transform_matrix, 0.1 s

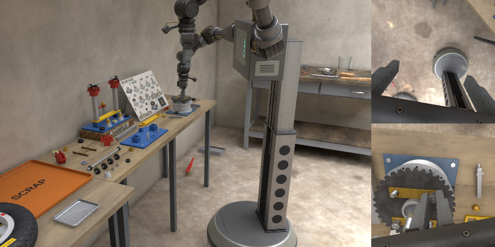R 384 -581 123, 0 0 -100, 20 98 0, 12. L 449 374 541, 0 0 -100, 0 -100 0, 110. Base. Camera 571 1728 785, -8 -93 -35, -100 9 0
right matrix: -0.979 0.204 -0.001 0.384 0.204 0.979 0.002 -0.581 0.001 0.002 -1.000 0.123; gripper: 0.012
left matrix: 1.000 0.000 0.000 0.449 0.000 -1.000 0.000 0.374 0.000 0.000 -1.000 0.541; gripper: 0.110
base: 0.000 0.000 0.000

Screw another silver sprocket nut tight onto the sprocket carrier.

right matrix: -0.740 0.673 0.000 0.384 0.673 0.740 0.002 -0.581 0.001 0.002 -1.000 0.123; gripper: 0.000
left matrix: 1.000 0.001 -0.001 0.449 0.001 -1.000 0.000 0.374 -0.001 0.000 -1.000 0.541
